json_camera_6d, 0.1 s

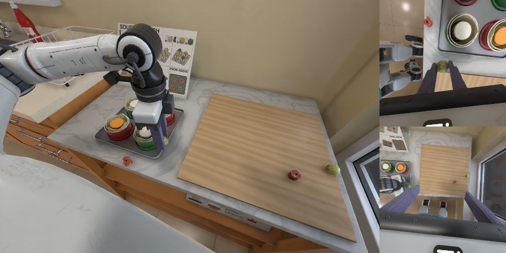R 163 -163 46, 14 40 91, 91 32 -28, 128. L -83 41 440, 0 67 74, 9 -74 67, 32. Head 25 48. Camera 461, 0 -67 -74
{"right": {"position": [0.163, -0.163, 0.046], "rotation": [0.398, -0.861, 0.318, 0.906, 0.315, -0.281], "gripper": 0.128}, "left": {"position": [-0.083, 0.041, 0.440], "rotation": [-0.996, -0.065, 0.061, 0.089, -0.737, 0.670], "gripper": 0.032}, "head": [0.437, 0.838]}

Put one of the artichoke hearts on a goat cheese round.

{"right": {"position": [0.164, -0.162, 0.046], "rotation": [0.399, -0.860, 0.317, 0.906, 0.316, -0.281], "gripper": 0.128}, "left": {"position": [-0.104, 0.024, 0.454], "rotation": [-0.998, 0.045, -0.039, -0.059, -0.739, 0.671], "gripper": 0.031}, "head": [0.435, 0.839]}
